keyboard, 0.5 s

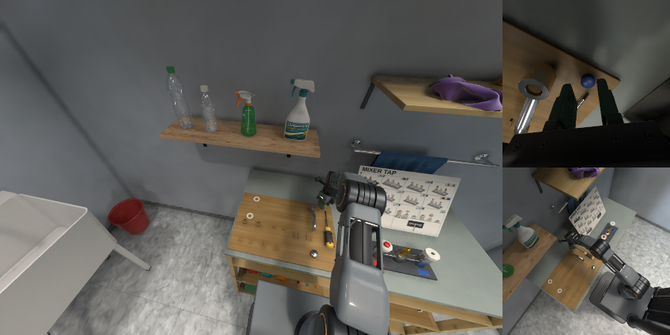R 393 757 535, 0 100 -1, 88 0 47, 31. Base. Camera 808, 0 68 74, 100 0 0

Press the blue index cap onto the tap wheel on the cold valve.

> d1 f8 w1
